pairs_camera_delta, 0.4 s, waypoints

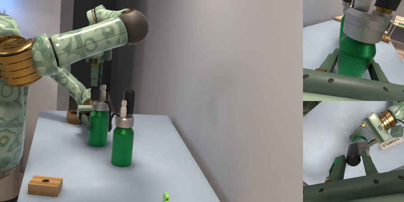R -185 -66 1664, -8 96 26, 16 -24 96, 38. L -181 87 1718, 31 44 -84, -94 0 -34, 65. Base. Camera 1457, 9 -96 -25

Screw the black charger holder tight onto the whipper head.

R: position x=-2 y=-1 z=+1 rotation rx=+4.5 ry=-52.8 rz=-14.1 | L: position x=+0 y=+1 z=+0 rotation rx=-0.4 ry=+4.7 rz=+1.3 grip=-10 | base forward=+0 left=+0 turn_left=+0.0
